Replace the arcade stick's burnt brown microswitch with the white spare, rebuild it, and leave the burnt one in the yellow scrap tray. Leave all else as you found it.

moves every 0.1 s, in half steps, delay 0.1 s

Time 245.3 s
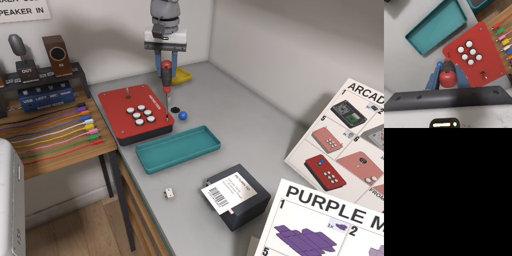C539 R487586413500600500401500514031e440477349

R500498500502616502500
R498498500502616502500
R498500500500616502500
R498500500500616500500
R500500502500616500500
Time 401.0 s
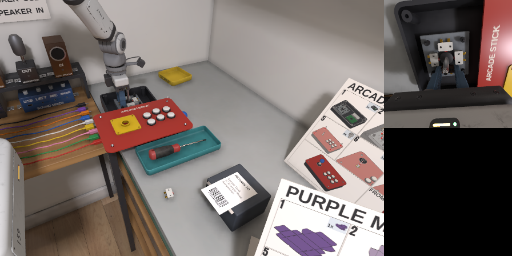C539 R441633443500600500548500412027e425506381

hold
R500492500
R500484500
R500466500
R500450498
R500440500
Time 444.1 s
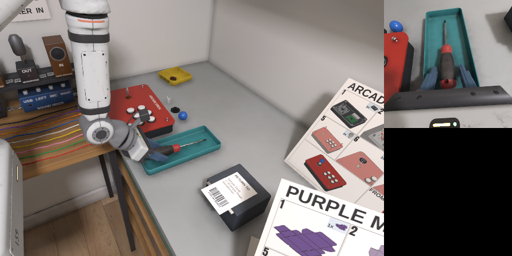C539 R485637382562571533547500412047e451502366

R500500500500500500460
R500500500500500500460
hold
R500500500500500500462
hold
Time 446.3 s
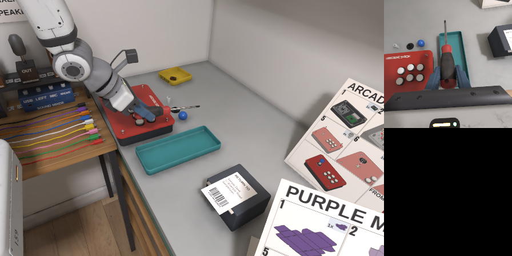C539 R476598384555578529547499412032e426465337

R450462510492500515500
R454466511492500515500
R454466511492500515500
R450468510492500515500
R446470510492498515500
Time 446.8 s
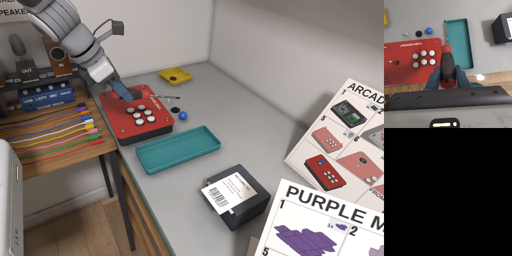C539 R462587386543588523547500412032e415459325

R446472510490498515500
R432474510490500519500
R406474515487500525500
R385482519485500528500
R377498520485500528500
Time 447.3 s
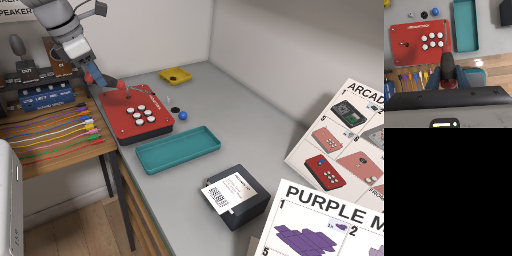C539 R444579390527595515547500412032e409457318

R379514518485498526500
R383524517487498527500
R400534514489500523500
R432544512492502515500
R465556510495500509500
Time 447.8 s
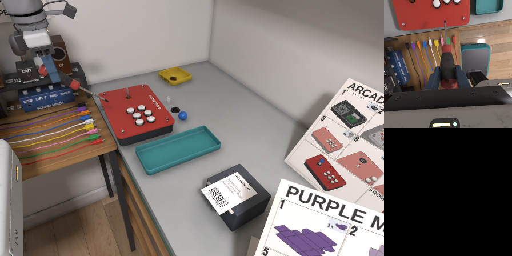C539 R413583395505600503548500412032e405459326

R487566507497500506500
R501568506
R507558505
R506540503
hold
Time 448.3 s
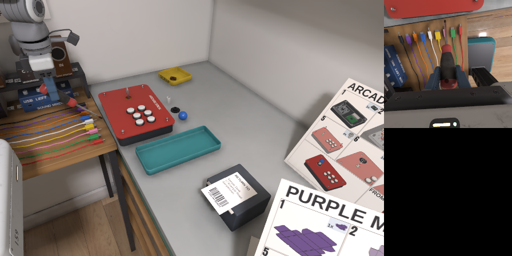C539 R409599397500600500548500412032e405465341

R500502498
hold
hold
R513494508498500500507
R528488515
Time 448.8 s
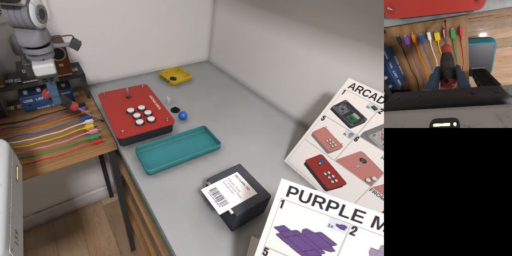C539 R409601397500600500548500412032e405466343

R542480523
R549474526
R553472528502500498507
R553474528
R553478528
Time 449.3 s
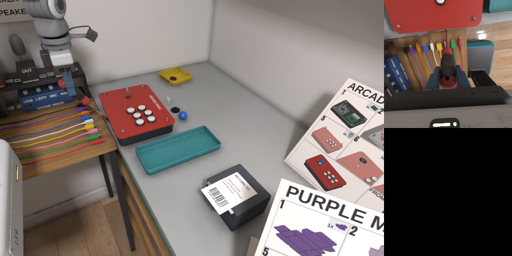C539 R420596403500600500548500412032e410466343

R553484528500500498507
R547490526
R540494521500500500500
R532496518
R526496515
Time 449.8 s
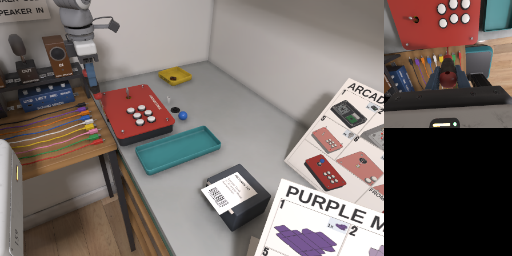C539 R432592409500600500548500412032e416468346

R515498508
hold
R500500500500500496500
hold
hold
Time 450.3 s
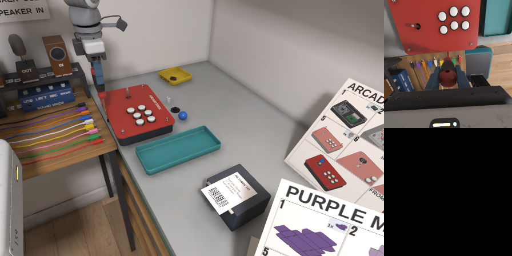C539 R437592412500600500548500412032e417469347

R496486498500500500490
R495468495
R497444494500498500500
R503430492500496500500
R514444486500492502500
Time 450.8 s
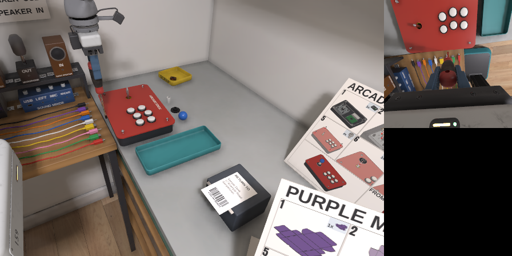C539 R436585411501600500548500412031e415466343

R525466475500486502500
R548484453500472500500
R568490435500462498500
R568496435500462498500
R554498448500470500500
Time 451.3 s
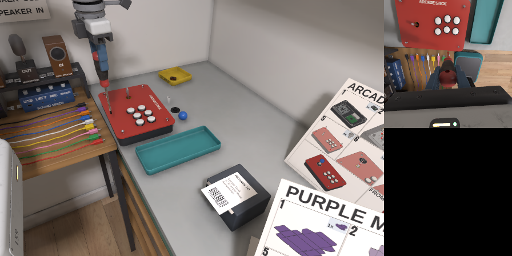C539 R446577401500600500565500424031e417462332

R528500471498482500500
hold
R500500500
hold
hold
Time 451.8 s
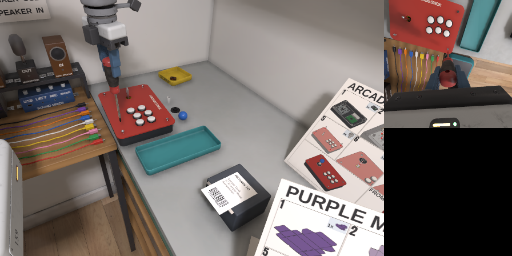C539 R453576394500600500575500434031e419461328

hold
R498514500
R500530502
R500540502
R500540502
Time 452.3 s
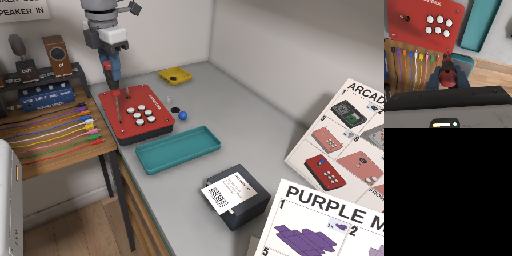C539 R453580394500600500575500434031e420461330

R500528500
R500516500
R500510500
R500508500500508500500
R500506500500548500500
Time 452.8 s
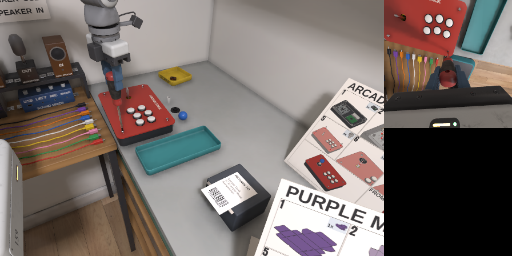C539 R453587395500600500575500434031e422463334

R500506500500594502500
R500506500500616502500
R500506500500620500500
R498506498500620500500
R500506498500620500500
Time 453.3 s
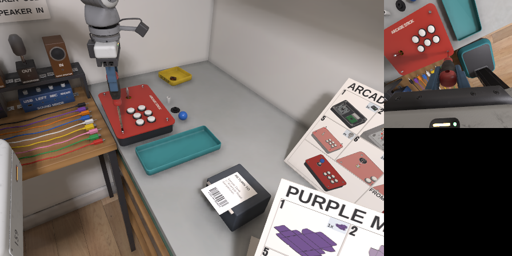C539 R453587395500600500506500400031e422464335

R500506500500620502500
R500506500500620502500
R498506500500620502500
R498506500500620500500
R500506500500620502500
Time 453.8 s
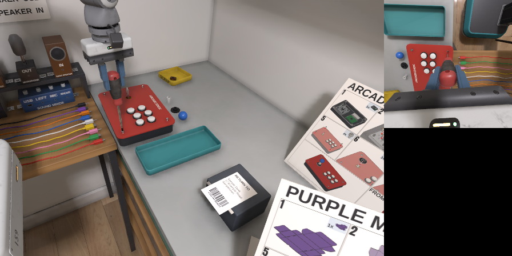C539 R453587395500600500413500450031e422464335

R500506500502620502500
R500506498502622502500
R500506500500622502500
R500506500500620502500
R500506500500620502500
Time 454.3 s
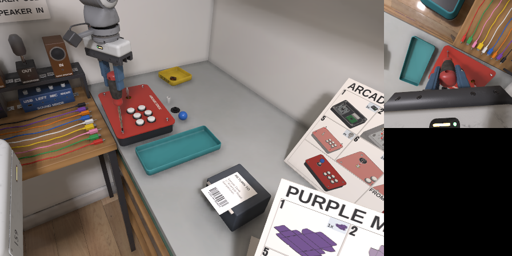C539 R453587395500600500417500556031e422464335

R498506500502620502500
R498506500502620502500
R500506500500620502500
R500506500500620502500
R500506500502622502500
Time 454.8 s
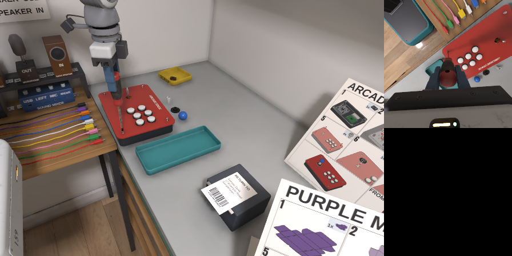C539 R453587395500600500513500599031e422464335

R498506500502622500500
R500506500502620500500
R500506500502620502500
R500506500502620502500
R500506500500612502500
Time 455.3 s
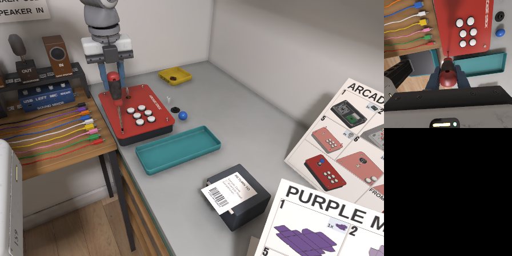C539 R453587395500600500595500532031e422464335

R500506500500572500500
hold
hold
hold
R500496500
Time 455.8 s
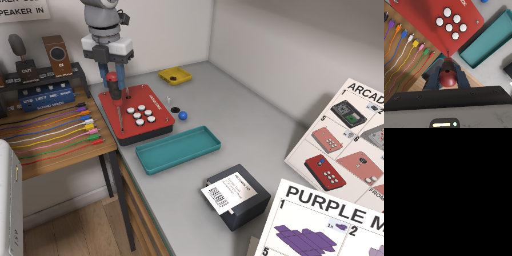C539 R453587395500600500598500479031e422464335

R500488500500494500500
R500488500500454500500
R498494500500408500500
R500498502500388500500
R500498502500386500500
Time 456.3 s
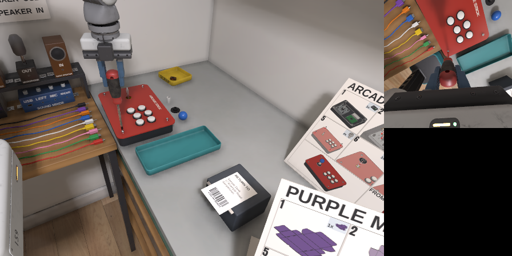C539 R453585395500600500597500524031e421463334

R500500500500384498500
R500500498500384498500
R498498498500384500500
R498498500498384500500
R500500500498384500500
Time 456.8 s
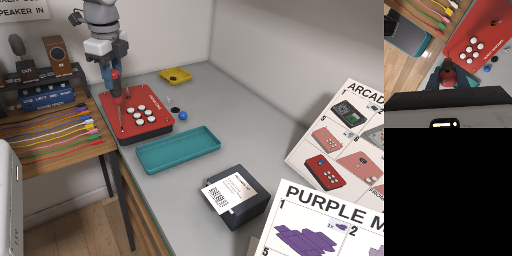C539 R453585395500600500535500594031e421463333

R500500500500384500500
R500500500500384500500
R500498498500384498500
R500500500500384498500
R500500500500384500500
